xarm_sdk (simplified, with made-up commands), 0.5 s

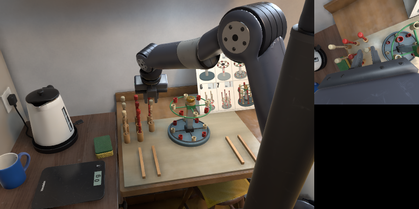R 501 401 160, 41 10 -91, 22 -98 0, 26. Base. Camera -265 261 623, 84 13 -53, 14 -99 -2
arm.set_servo_cartesian([501.1, 401.5, 159.6, -179.8, -25.1, 12.7])
arm.set_gripper_position(205)
base.move(0.0, 0.0, 0.0)

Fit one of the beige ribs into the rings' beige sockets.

arm.set_servo_cartesian([501.4, 401.0, 150.3, -179.8, -25.1, 12.7])
